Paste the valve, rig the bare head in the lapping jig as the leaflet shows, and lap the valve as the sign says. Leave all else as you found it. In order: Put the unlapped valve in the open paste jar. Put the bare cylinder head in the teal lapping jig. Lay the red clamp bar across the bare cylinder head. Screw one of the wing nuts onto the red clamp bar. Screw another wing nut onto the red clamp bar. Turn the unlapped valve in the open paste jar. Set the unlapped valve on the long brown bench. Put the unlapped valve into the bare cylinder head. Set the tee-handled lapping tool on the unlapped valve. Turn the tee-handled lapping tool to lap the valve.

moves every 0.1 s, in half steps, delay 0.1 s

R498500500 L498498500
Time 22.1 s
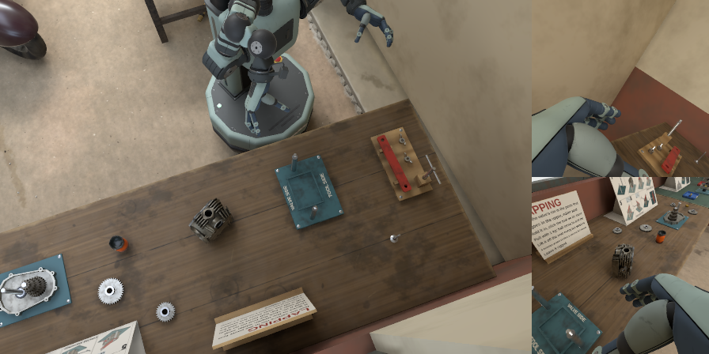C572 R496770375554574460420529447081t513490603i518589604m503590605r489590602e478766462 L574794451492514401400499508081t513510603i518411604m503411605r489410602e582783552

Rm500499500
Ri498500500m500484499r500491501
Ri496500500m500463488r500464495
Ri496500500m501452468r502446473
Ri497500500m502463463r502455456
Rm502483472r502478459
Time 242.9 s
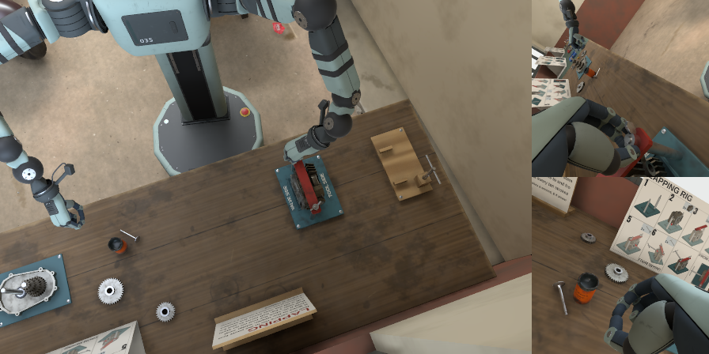C572 R365803319537593504510500401000t514533590i517542591m506537557r492535551e308730396 L513796359500600499598500519007t513472604i520449606m505456604r492466550e520697405

L499498506502576500500t501489496i499509497m500503498
L502488508502542500500t500496499i500504499m500501499r500500501
L502478508500504500500t500501500i501500500m500499500
L502466508500450498500i500499500
L502462508500406498500t500501500m500499500
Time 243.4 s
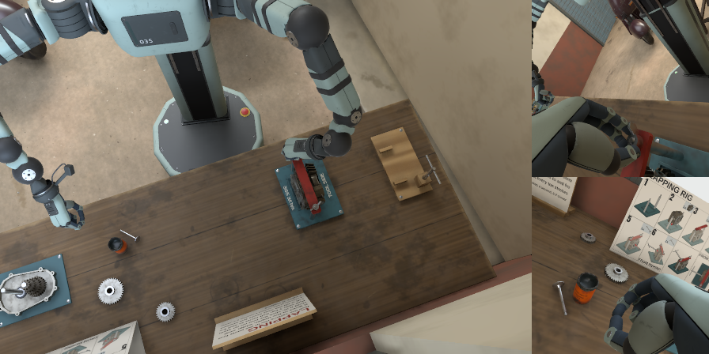C572 R365803319537593504510500401000t514533590i517542591m506537557r492535551e308730396 L513793360500600499599500487009t513472604i520447606m505454604r492466550e517699401

L501472506500380500500t500502500i499499500m500499500
L500484502500376500500t500505500i500497499m500493500r500500502
L500494500502374500500t500506501i500496500m500490501r500500504
L500498500500374500500r500500504
L498498500500376498500i500498500m501494501r500500504
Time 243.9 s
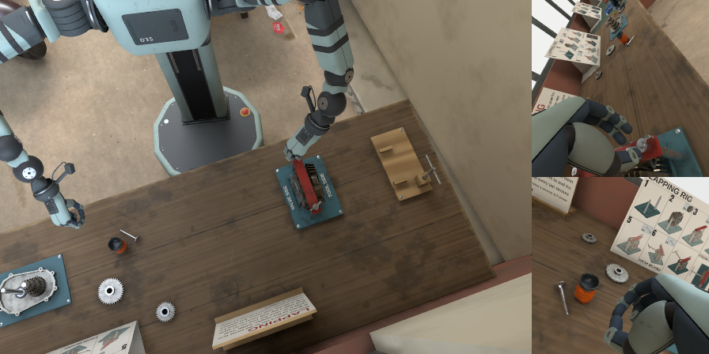C572 R365803319537593504510500401000t514533590i517542591m506537557r492535551e309730396 L513789360500600501566499575019t513477604i520444605m505447605r492466552e518687414

L499498502500378498500t500501500
L500498502500388498500e432468482
L500498502500402498500e422476468
L500498500500410498500
L500500502500410498500
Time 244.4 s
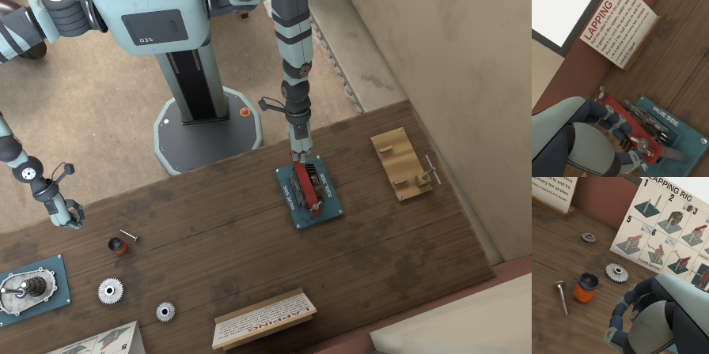C572 R365803319537593504510500401000t514533590i517542591m506537557r492535551e309730396 L513789361500600501473499596023t513479605i520443605m506443605r492466555e504678414

L500500502500410500500e385508444
L500502502500404500500e412518454
L500506502500394498500
L502514501500388498500
L502524501500392498500
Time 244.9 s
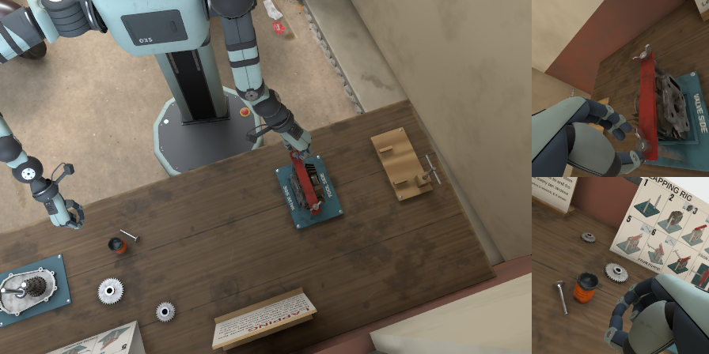C572 R365803319537593504510500401000t514533590i517542591m506537557r492535551e308730396 L513791360500600501406499533023t513479605i520443605m506443605r492466555e475682399

L500532502500408498500
L500528502500438498500
L503516503498468500500
L503506503498488500500
hold
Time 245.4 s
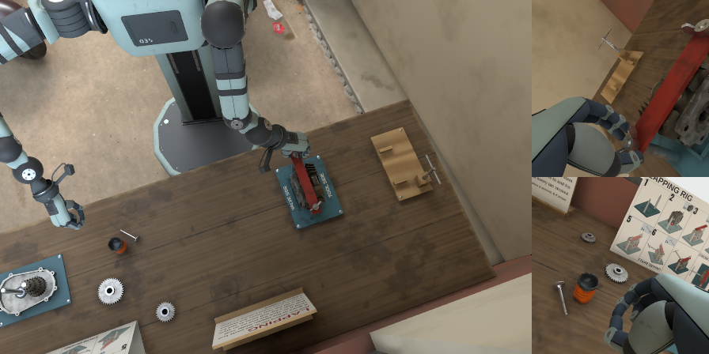C572 R365803319537593504510500401000t514533590i517542591m506537557r492535551e308730396 L513796360500600500401500485023t513479605i520443605m506443605r492466555e474689392

hold
hold
Lt500497500i500502500m500503500
Lt500494500i500505500m500505500
Lm500505500
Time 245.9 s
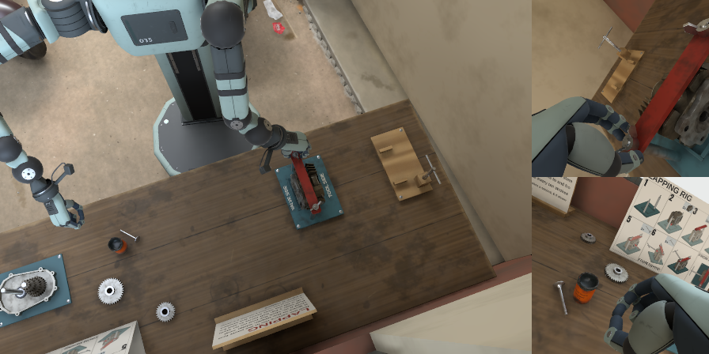C572 R365803319537593504510500401000t514533590i517542591m506537557r492535551e308730396 L513796360500600500401500485019t513476605i520445605m506445605r492466555e474690391

Lt500495500i500505500m500505500
Li500505500m500505500
Lt499500500i500505500m500505500
Lt500496499i500502499m499502499
Lt502478491i498509496m499509495r500500499
Lt505463480i497516492m499516490r500500497
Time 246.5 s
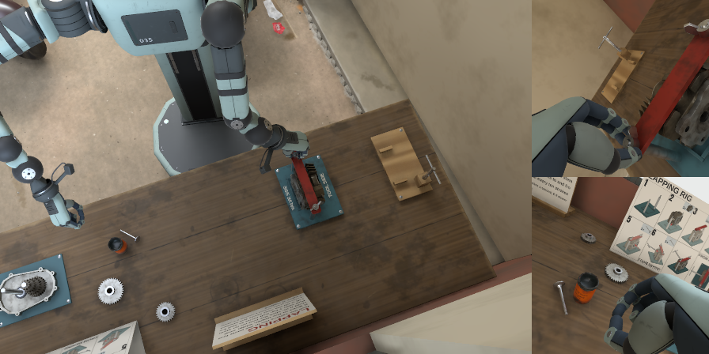C572 R365803319537593504510500401000t514533590i517542591m506537557r492535551e308730396 L513796360500600500401500485011t513474605i520450606m506450606r492466555e474690391

Lt507457472i496521490m499520488
L503498503500508500500t507460473i496521489
L505498503500536500500i495523488m502513492r500500498
L506498501500564500500r500500498
L508498500500578502500t504462474i494524487m500512492r500500498
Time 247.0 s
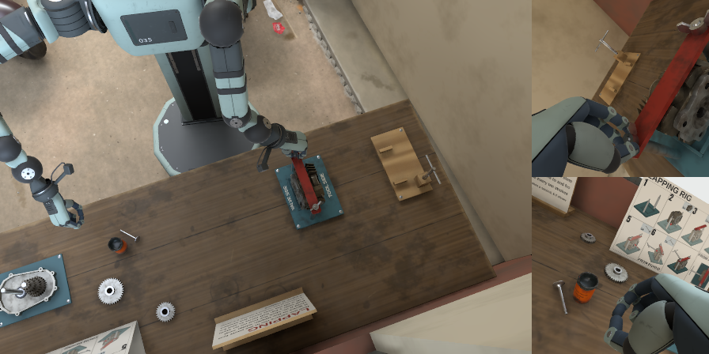C572 R365803319537593504510500401000t514533590i517542591m506537557r492535551e308730396 L512796361500600501400500495003t515469604i521450605m504456603r492466552e474689392

L508500498499580502500i494525487m500512493r500500498
L505500497498578500500
L503500497500578500500t501461474m500510494r500500498
L503500497500580500500
L504500499500580502500
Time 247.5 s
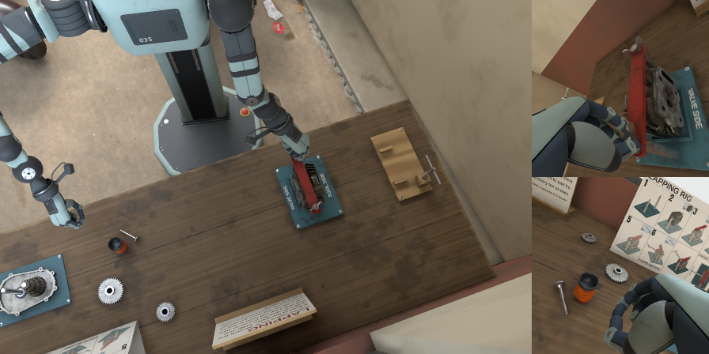C572 R365803319537593504510500401000t514533590i517542591m506537557r492535551e309730395 L512796361500600501419500559003t517469604i520449605m503459602r492466549e480684397

L504500499500580502500t500461474m501508495r499499499
L503500497500580502500
L501500498499580502500
L500500498499580502500t498461474i496525487m500506496r500499499
L498500499498582500500
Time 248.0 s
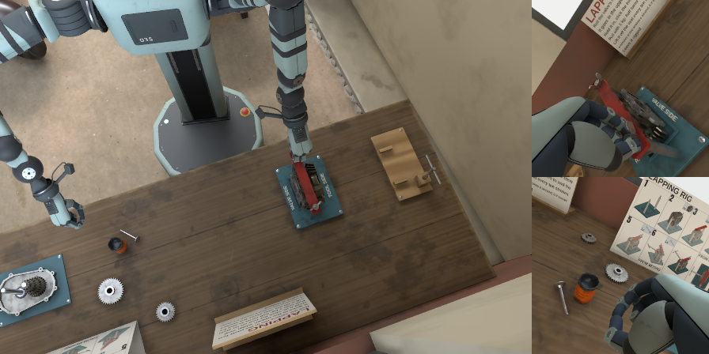C572 R365803319537593504510500401000t514533590i517542591m506537557r492535551e309730395 L513796361500600501476499597002t519469604i519448605m504460602r491465548e507682409

L498500499500582500500t496462474i496526487m500503498r500499499
L498500499500582500500
L496500499500574500500
L496500501500556500500t494462473i496526487m501500500
L494500501500540502500t493462474m501499501
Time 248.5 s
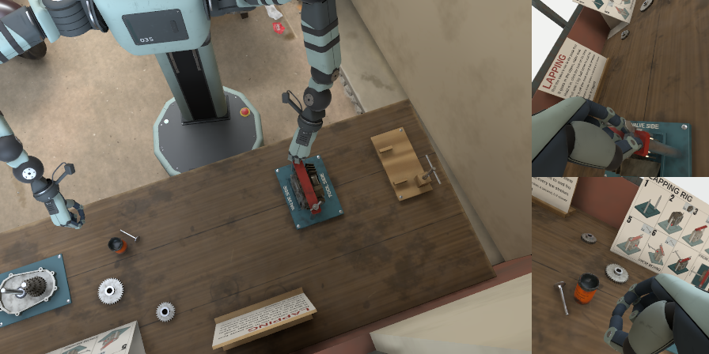C572 R366803319537593504510500401000t514533590i517542591m506537557r492535551e309730395 L514796360501600500542500591000t521468603i519447606m504463600r491464547e520688415

L494500501500532502500
L497498503500490500500t491462474m501496503
hold
Li496528485m500495503
Li495530484m500497502
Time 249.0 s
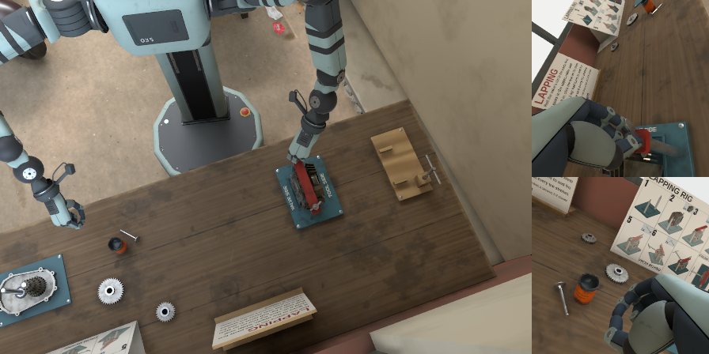C572 R366803319537593504510500401000t514533590i517542591m506537557r492535551e308730396 L514796360501600499549500587001t522468603i520447606m505462600r491464547e520688415

hold
L500498502500500500500
hold
hold
hold
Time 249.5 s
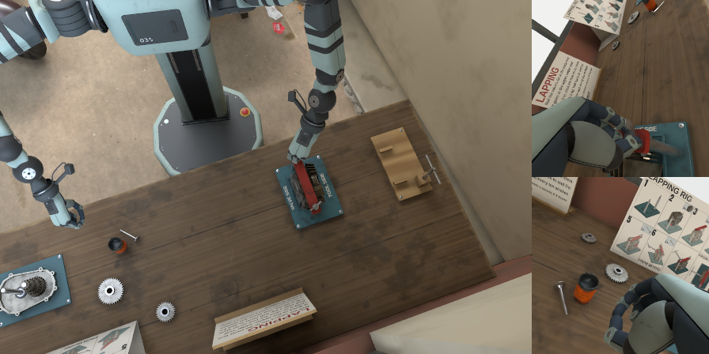C572 R365803319537593504510500401000t514533590i517542591m506537557r492535551e308730396 L514796360501600499549500587001t521467603i519446606m504462600r491464547e520688415

Lt494472485i497521491m500499501
Lt497493498i500505499
L500500500t500501500i501500500m500499500
Li503500500
Lt499501500i501499500m500498501
Lm500497501
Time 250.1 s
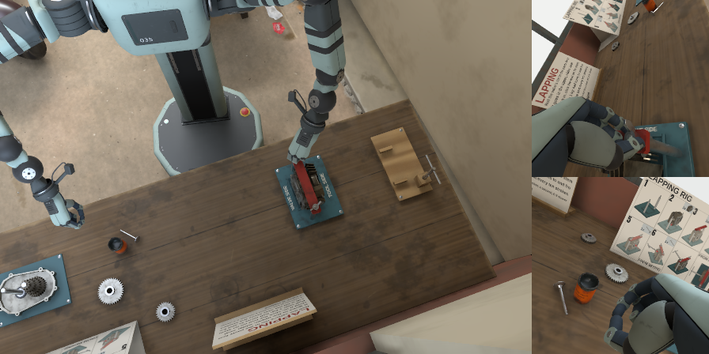C572 R365803319537593504510500401000t514533590i517542591m506537557r492535551e308730396 L514796360501600499549500587004t523470604i519445606m504462600r491464547e520689415

Lt498502499i501496499m500494501
Lt495508500i501493499m500484503r500501503
Lt491511500i501492499m501479504r500502505
Lt491509501i501496500m501483504r500502507
Lt495504501i500501500m501493502
Li500504500m500500501r500500504
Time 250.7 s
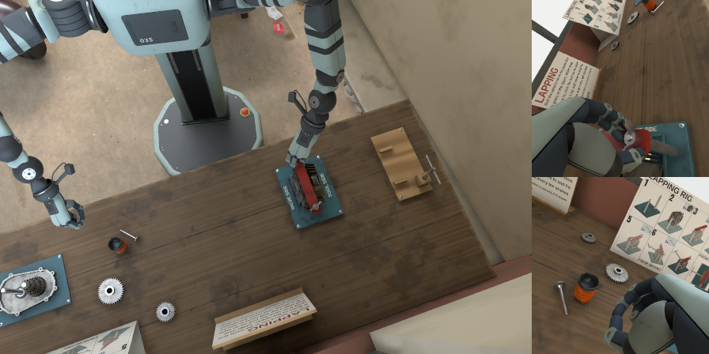C572 R365803319537593504510500401000t514533590i517542591m506537557r492535551e308730396 L514796360501600499549500587027t515479604i520437605m505442604r491466551e520689414

L499496502t500499500i500504500
L499488502500502500500
L497478503
L499468502
L499462502t499500500
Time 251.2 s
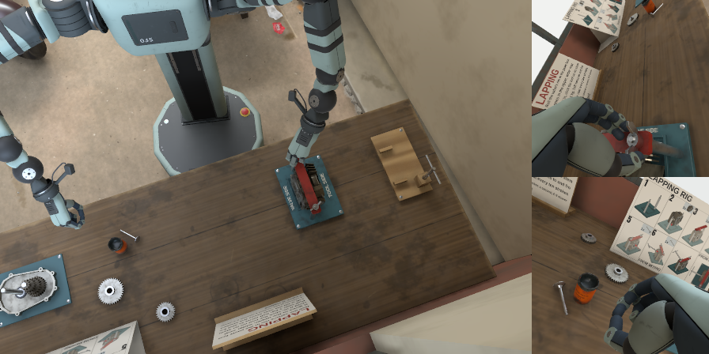C572 R365803319537593504510500401000t514533590i517542591m506537557r492535551e308730396 L514794360501600500550500587026t513480604i520441605m505442605r491466555e519687415

L499466502
L500476502
L500488502
hold
hold
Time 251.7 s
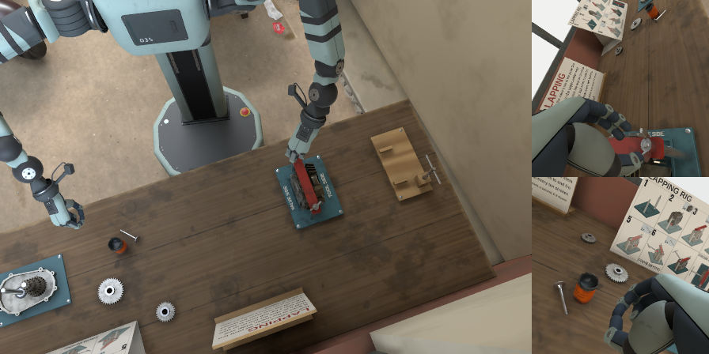C572 R365803319537593504510500401000t514533590i517542591m506537557r492535551e308730396 L513787360501600500550500587025t512480604i520441605m505442605r491466555e517683419

hold
hold
L499498502
hold
L499498502
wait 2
R502500501499496502500
R504502501495490503500
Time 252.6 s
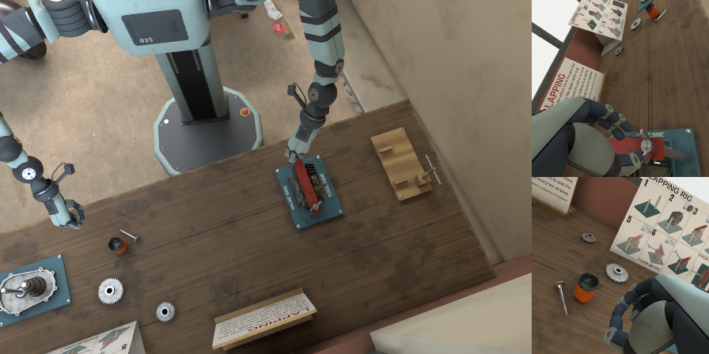C572 R365803319537593504511500401000t514533590i517542591m506537557r492535551e308730396 L513787360501600500550500587025t512480604i520441605m505442605r491466555e517682419

R509504502489482507500
R511506501484476510500
R513508501483472513500
R511510501483470513500
R513510501483468513500
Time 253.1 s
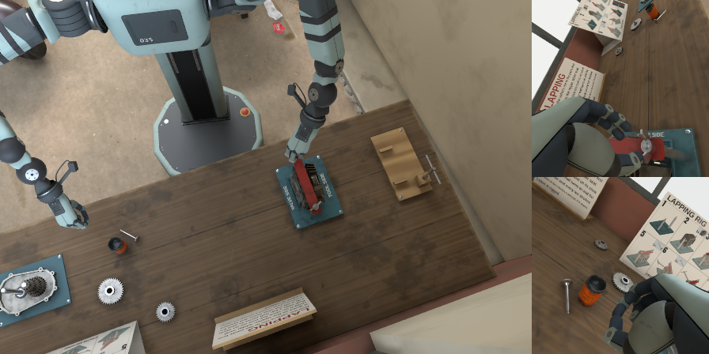C572 R368805319529596499530490405000t514533590i517542591m506537557r492535551e309731395 L513787360501600500550500587025t512480604i520441605m505442605r491466555e517682419

R513510503483468513500
R513508503483468513500
R513508501480470511500
R513508501480470511500
R513510501483470513500
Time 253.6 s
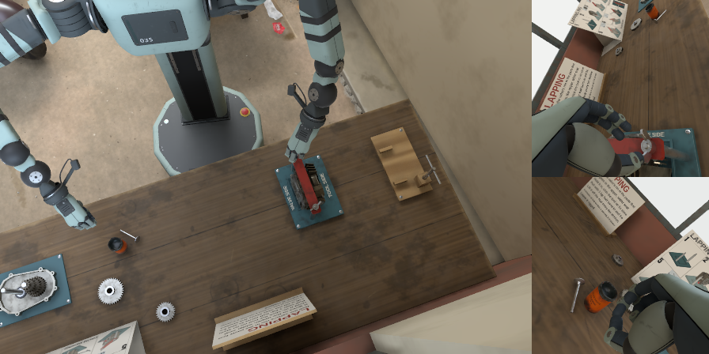C572 R370808318519598490556480420000t514533590i517542591m506537557r492535551e310732393 L513787360501600500550500587025t512480604i520441605m505442605r491466555e517682419

R513510501483468513500
R513510503483468513500
R511510503483470513500
R511508501483470513500
R511510501483468513500
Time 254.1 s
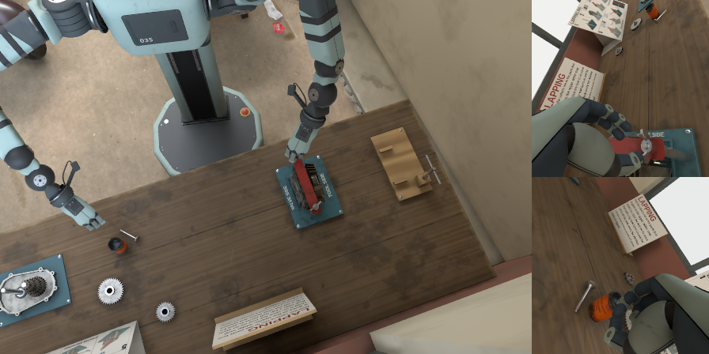C572 R373811318512597479578477442000t514533590i517542591m506537557r492535551e313732390 L513787360501600500550500587025t512480604i520441605m505442605r491466555e517682419

R513508501481468513500e508508490
R513510503481470513500e511508487
R511510501483470513500e515504484
R511510501483468513500
R511508501483468513500
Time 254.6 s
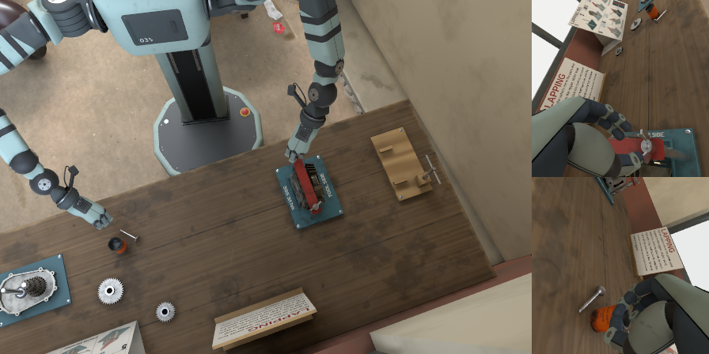C572 R376814317509594466593480470000t514533590i517542591m506537557r492535551e315733387 L513787360501600500550500587025t512480604i520441605m505442605r491466555e517682419

R511508501482470511500
R513510503482470511500
R511512503481470513500
R511510501481470513500
R510510500483470513500
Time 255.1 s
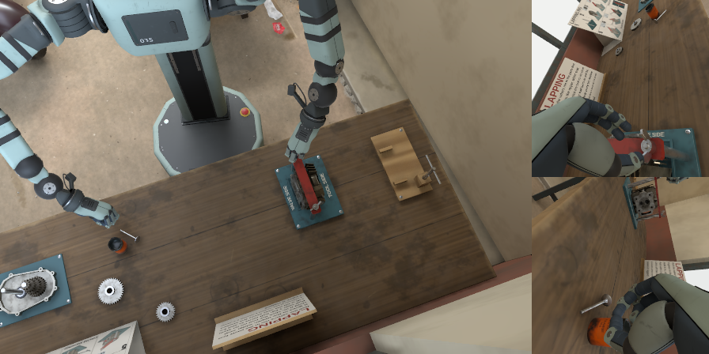C572 R379817317510588453599489500000t514533590i517542591m506537557r492535551e319733383 L513787360501600500550500587025t512480604i520441605m505442605r491466555e516683419

R510512500484472512500
R508514498486476510500
R507518496489480507500
R506522490493488506500
R507526488497494503500
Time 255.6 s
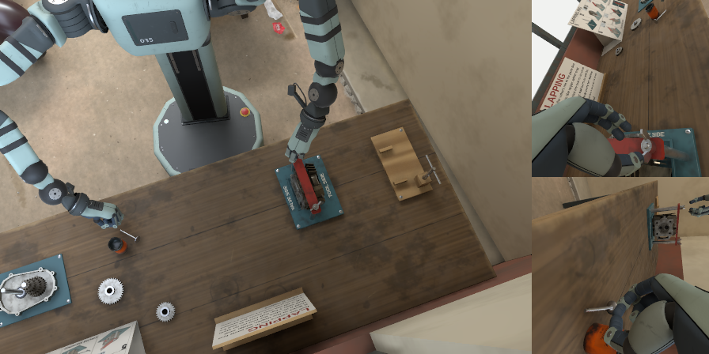C572 R382820315514582445598499522000t514533590i517542591m506537557r492535551e323733379 L513787360501600500550500587025t512480604i520441605m505442605r491466555e516683419

R505528486498498500500
R505528486
R505526486
R503520489
R502512493
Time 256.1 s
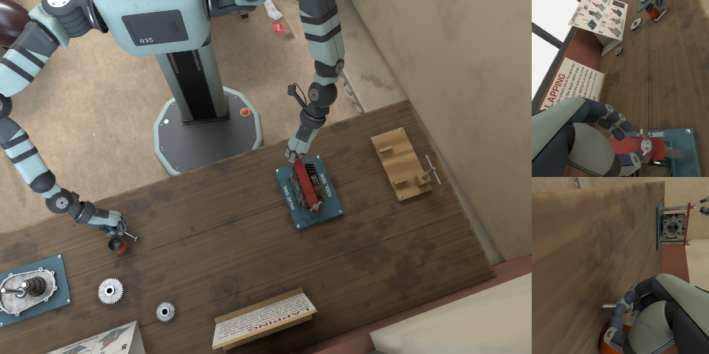C572 R383828311514582444597499524000t514533590i517542591m506537557r492535551e329739375 L513787360501600500550500587025t512480604i520441605m505442605r491466555e517682419

R500504500
hold
hold
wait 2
R498498500
R496498501
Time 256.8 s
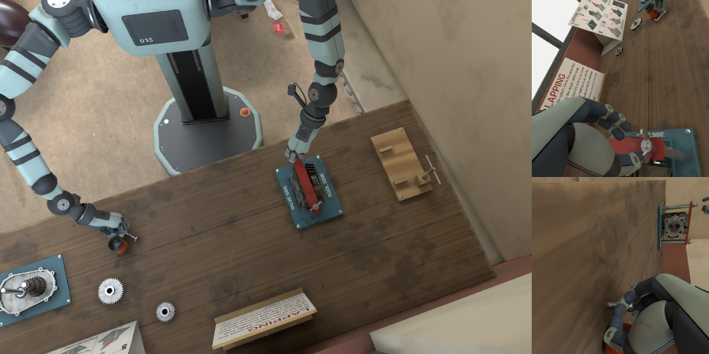C572 R383829310514582444597499523000t514533590i517542591m506537557r492535551e330741375 L513787360501600500550500587025t512480604i520441605m505442605r491466555e516682419

hold
R499498502
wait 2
R500500502
R502504501
R502508501499498502500
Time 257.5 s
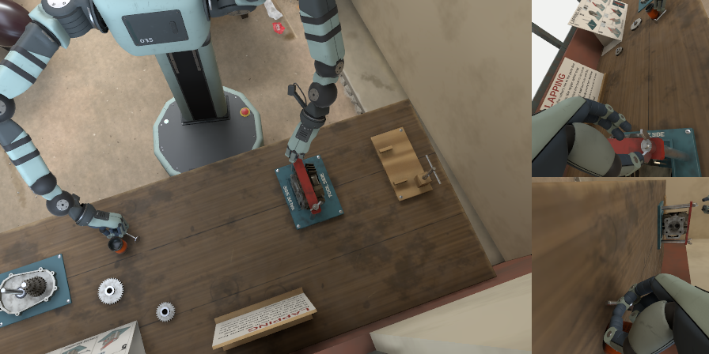C572 R383829310514582444597500523000t514533590i517542591m506537557r492535551e330741375 L513787360501600500550500587025t512480604i520441605m505442605r491466555e517682419

R500508502
R501508504500500500500
R500498502500500500500
R499498502
hold
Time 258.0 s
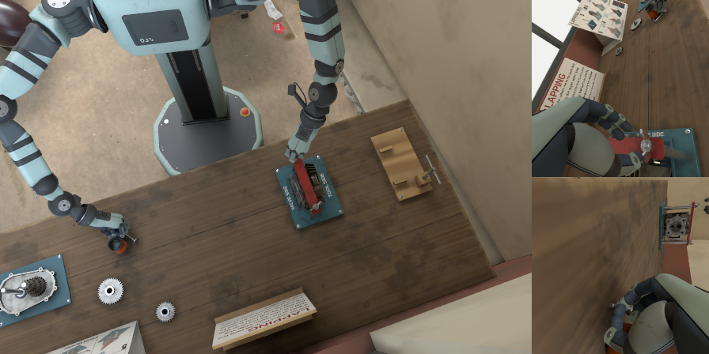C572 R383830310514582444597501524000t514533590i517542590m506537557r492535551e331741374 L513787360501600500550500587025t512480604i520441605m505442605r491466555e517683419

hold
hold
hold
hold
R501496504
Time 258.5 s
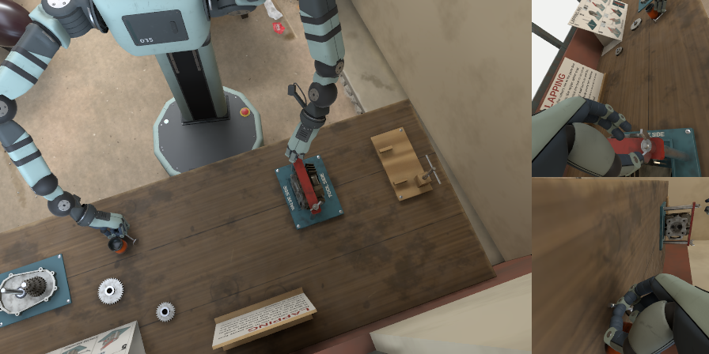C572 R383830310514582444597501524000t514533590i517542590m506537557r492535551e331741374 L513787360501600500550500587025t512480604i520441605m505442605r491466555e517683419

R499492504
R488492501
R477494499
R473498492495502497500
R477502489490502494500
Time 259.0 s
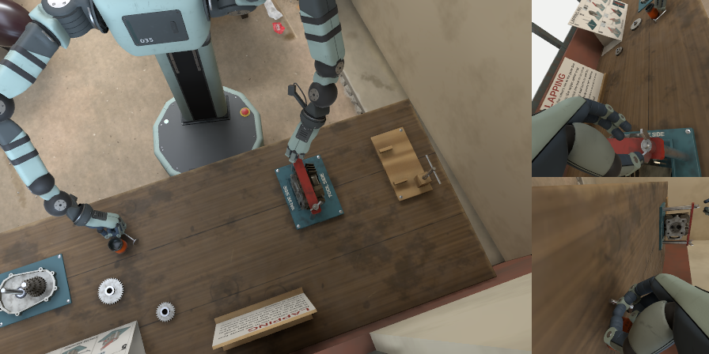C572 R380829310514582444597501524000t514533590i517542590m506537557r492535551e330740375 L513787360501600500550500587025t512480604i520441605m505442605r491466555e517682419

R484508494491500496500
R494510499493500498500
R500508502
R503506505
R508502508
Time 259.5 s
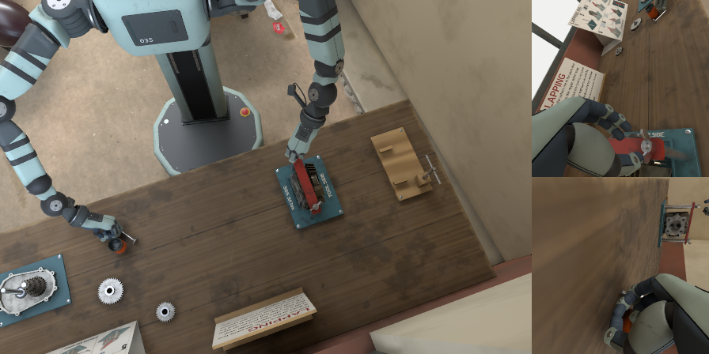C572 R378831308515578439597499523000t514533590i517542590m506537557r492535551e328744376 L513787360501600500550500587025t512480604i520441605m505442605r491466555e517682419

R512500516
R512500516502502501500
R512500516
R514500513502504501500
R513500511504504501500
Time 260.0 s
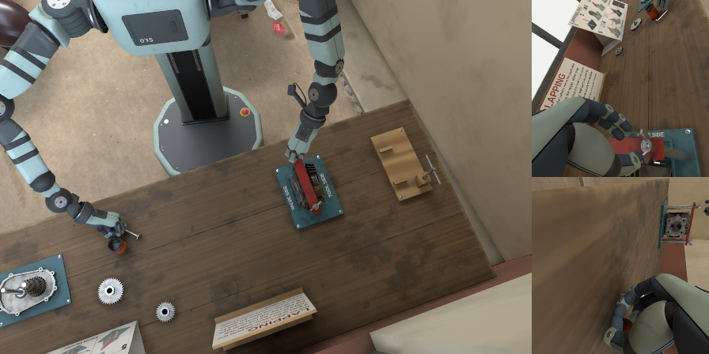C572 R381831311514579440598499522000t514533590i517542590m506537557r492535551e328742376 L513787360501600500550500587025t512480604i520441605m505442605r491466555e516683419

R513500509504504501500
R513500509504506501500
R513500511506506501500
R513500511509508502500i500499500
R511500512509508502500
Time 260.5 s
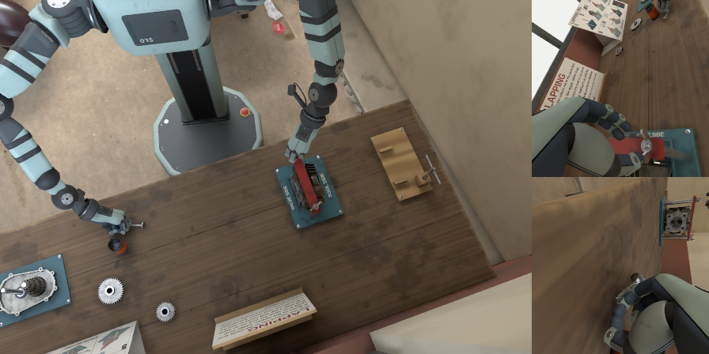C572 R384831313511582443598499518000t514533590i517542590m506537557r492535551e329741376 L513787360501600500550500587025t512480604i520441605m505442605r491466555e516683419

R513500511509508502500
R513500509509510502500
R515500509511512501500t501502499
R513500509513512501500
R513500509513512501500
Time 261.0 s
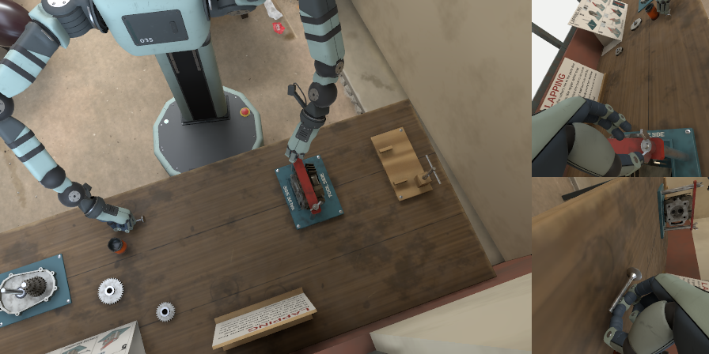C572 R387831315504586450600500508000t514533590i517541590m506537557r492535551e330739375 L513787360501600500550500587025t512480604i520441605m505442605r491466555e516683419

R514500507513514501500
R516500506514514499500
R516500506514514499500t500501499
R514502505515516501500
R514500505516516500500t501503499
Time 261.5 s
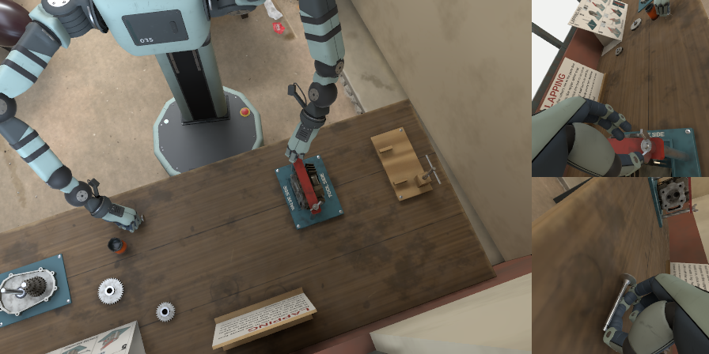C572 R390832317498593462600499495000t514532590i517541590m506537557r492535551e333738373 L513787360501600500550500587025t512480604i520441605m505442605r491466555e516683419

R513500503518518498500t501505498i500498499m500500499r500500499e513508493
R513500503518518498500i500497499m500500497r500500498e509510496
R511500503518518498500i500498499e511506495
R507492502512512499500i500497499r500501498
R502486501t501505498m500500499
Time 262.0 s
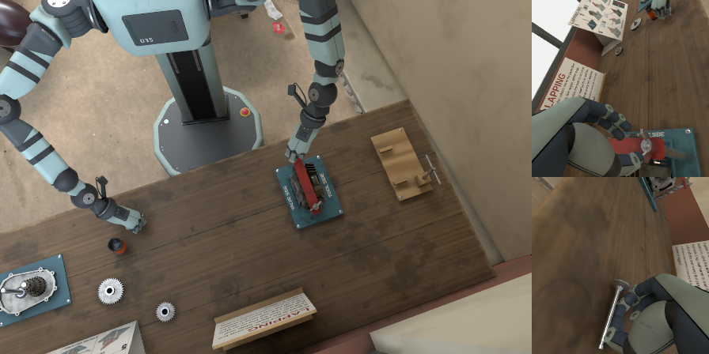C572 R393832318495597477598500480000t514533590i517541590m506537555r492535549e335738372 L513787360501600500550500587025t512480604i520441605m505442605r491466555e517682419

R501480498503504497500t501503499i500498499m500500501r500500501
R502482493507506496500t500502500i499502500m500500505r500499504
R508488484514512497500t500497501i499508501
R517494477519514495500t500500501i499504501r500499505
R520496474523516492500t500497500i499505500m499501503r500499504
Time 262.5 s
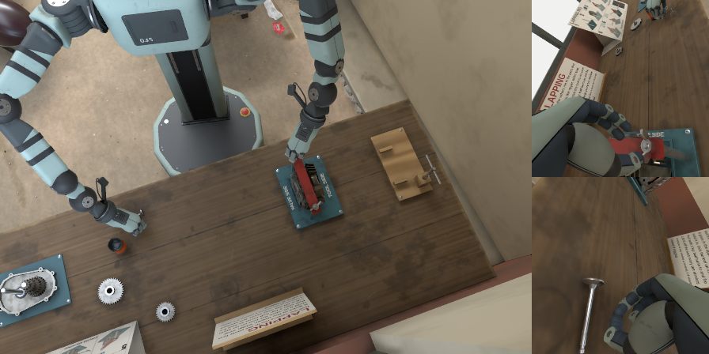C572 R395829315497599487596499473000t514532591i516547591m506537559r492535552e338738370 L513787360501600500550500587025t512480604i520441605m505442605r491466555e517682419

R519496477521516493500i500502500m499500502
R512498483516514496500t500495500i499505500
R508498490510510498500t500493500i499507500m500500501
Rm500500501
hold
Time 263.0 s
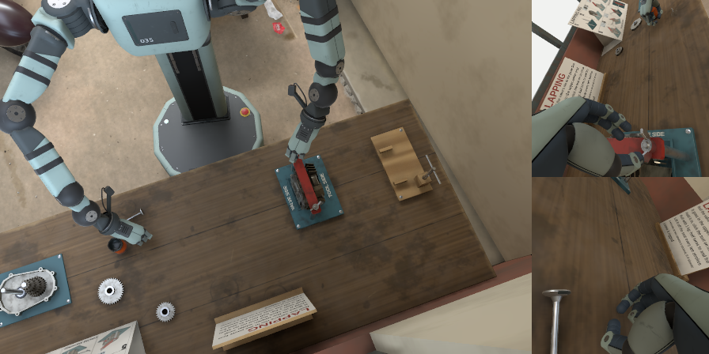C572 R399828311500600500593500463007t514526590i515554591m505537561r492534555e344740368 L513787360501600500550500587025t512480604i520441605m505442605r491466555e517682419

Rm500499501
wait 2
R499492504500504500500
R500486510500510500500t500501500i500499500
R500476516500520500500t500503499i500498499
R498472523500528500500t500501500i500499500
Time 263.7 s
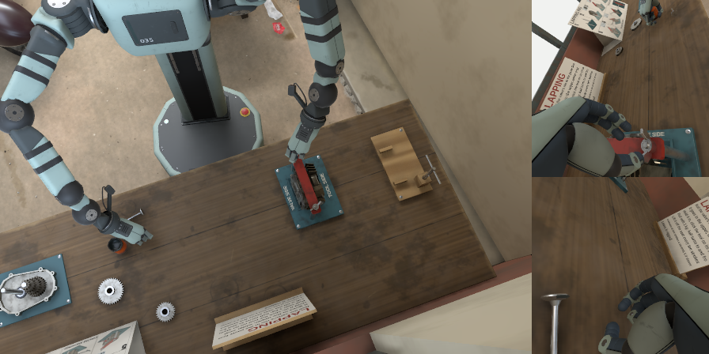C572 R399827312500600500592500460009t514524590i515555591m505536562r492534555e343739368 L513787360501600500550500587025t512480604i520441605m505442605r491466555e517682419

R492480525500532500500t500502499i500498499
R487490524500536500500t500499501i500500501
R483498525500536500500t500499500
R483498525500536498500e471506515
R481500525500538500500e473510515
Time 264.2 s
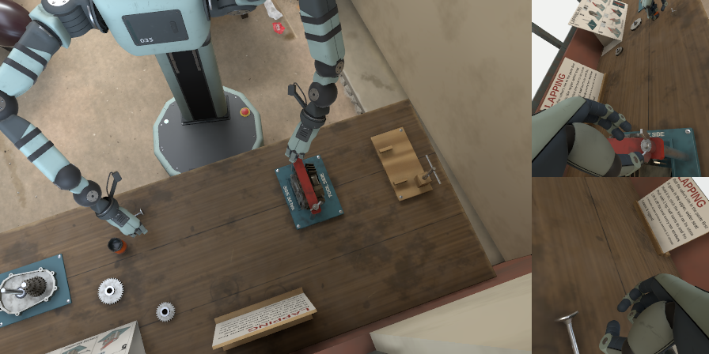C572 R397823318500600500576500435007t514526590i515554592m505536562r492534555e334735372 L513787360501600500550500587025t512480604i520441605m505442605r491466555e517682419

R481500525500538500500e480504511
R483502523500534500500e487502507
R484504520500532500500
R490510517500524500500
R495514512500516500500
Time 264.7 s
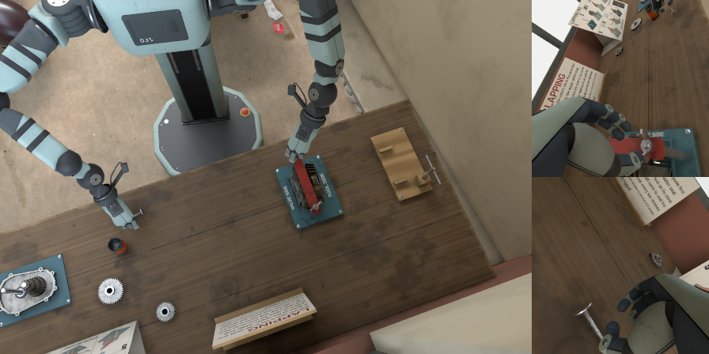C572 R392824323501600500552499415008t514525590i515554592m505536562r492534555e329736375 L513787360501600500550500587025t512480604i520441605m505442605r491466555e517682419

R496520507
R497518503
R499512502
hold
hold
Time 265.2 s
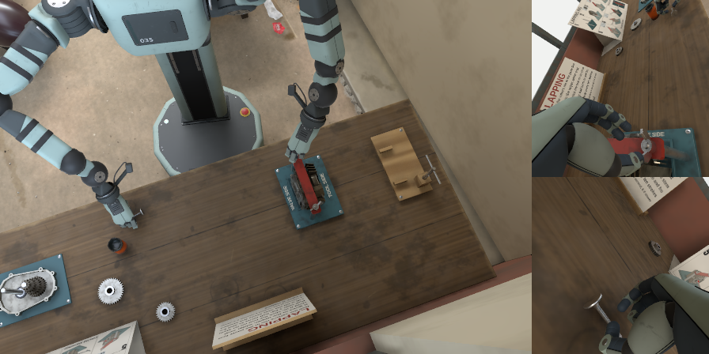C572 R391828324501600500546500411008t514525590i515554592m505536562r492534555e329739375 L513787360501600500550500587025t512480604i520441605m505442605r491466555e517682419

hold
R498500500
R497504497500502502500
R497506497500504502500
R498506500
R499508502
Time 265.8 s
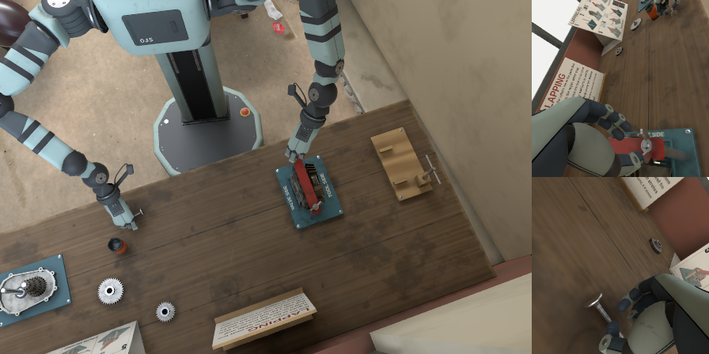C572 R391829324500600500544500410008t514525590i515554592m505536562r492534555e330739375 L513787360501600500550500587025t512480604i520441605m505442605r491466555e517682419

R499510502
R500508502
R500508502
R500508502
R499508502
